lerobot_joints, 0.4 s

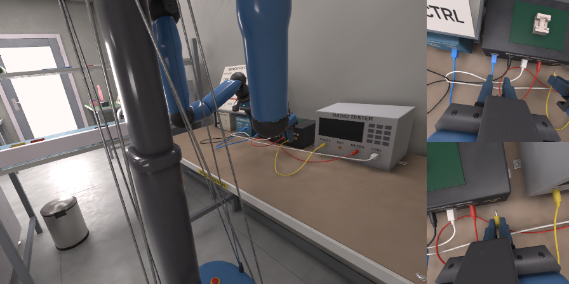R joints -36 11 89 -12 -82 34, 506 36 66, 37 1 -93, 3 -100 0, 11. L joints 1 -5 119 0 -90 -1, 480 222 133, 40 0 -91, 0 -100 0, 24. Torso joints 801. Base. Camera -264 -531 403, 51 79 -33, 81 -57 -11
{"right_j1.pos": -36.0, "right_j2.pos": 10.7, "right_j3.pos": 89.3, "right_j4.pos": -12.2, "right_j5.pos": -81.8, "right_j6.pos": 34.1, "right_grip.pos": 12, "left_j1.pos": 1.2, "left_j2.pos": -5.2, "left_j3.pos": 119.5, "left_j4.pos": 0.5, "left_j5.pos": -90.5, "left_j6.pos": -1.1, "left_grip.pos": 25, "t1.pos": 801.0, "forward.pos": 0.0, "left.pos": 0.0, "turn_left.pos": 0.0}

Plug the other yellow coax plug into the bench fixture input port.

{"right_j1.pos": -35.4, "right_j2.pos": 12.1, "right_j3.pos": 86.2, "right_j4.pos": -12.0, "right_j5.pos": -79.8, "right_j6.pos": 33.5, "right_grip.pos": 0, "left_j1.pos": 1.2, "left_j2.pos": -5.2, "left_j3.pos": 119.5, "left_j4.pos": 0.6, "left_j5.pos": -90.5, "left_j6.pos": -1.2, "left_grip.pos": 25, "t1.pos": 801.0, "forward.pos": 0.0, "left.pos": 0.0, "turn_left.pos": 0.0}
